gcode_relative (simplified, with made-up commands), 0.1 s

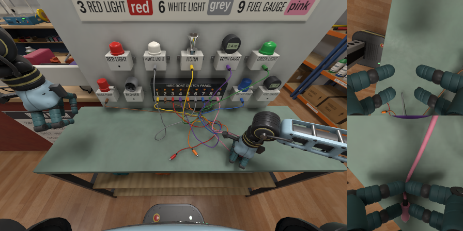R 336 -266 10, 0 1 -100, 88 -48 0, 0, tips 19 -6 108, 19 7 108, -19 11 108, -19 -11 108. L 362 327 221, 0 0 -100, 96 27 0, 25, tips 19 21 109, 19 -21 109, -19 -21 109, -19 21 109. Base. Head 0 48. Camera 131 0 504, 67 0 -74, 0 -100 0

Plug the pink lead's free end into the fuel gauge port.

T1 G91 G1 X0.8 Y-17.0 Z4.1 A-0.2 B0.2 C-2.0 S0.2
T2 G91 G1 X0.0 Y0.0 Z0.0 A0.0 B0.0 C0.0 S25.7
